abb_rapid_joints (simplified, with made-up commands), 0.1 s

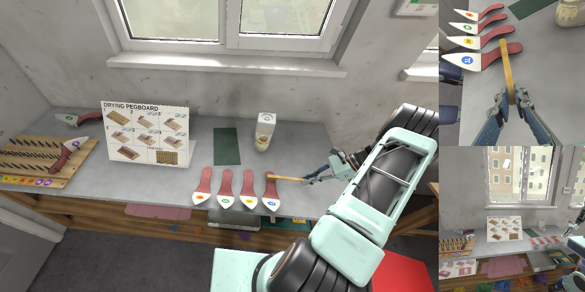R joints 39 68 -5 74 34 76 32, 453 -203 46, -5 68 -73, 99 -3 -10, 13. Torso joints 403. Base. Head 6 49. Camera -2 143 757, 66 7 -75, 10 -99 0
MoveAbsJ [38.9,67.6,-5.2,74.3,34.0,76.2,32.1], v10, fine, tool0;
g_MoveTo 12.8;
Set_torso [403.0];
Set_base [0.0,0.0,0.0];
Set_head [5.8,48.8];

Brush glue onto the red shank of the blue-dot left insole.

MoveAbsJ [36.3,71.9,-6.3,65.5,33.1,81.3,39.5], v400, fine, tool0;
g_MoveTo 8.8;
Set_base [0.0,0.2,0.0];
Set_head [5.6,48.7];
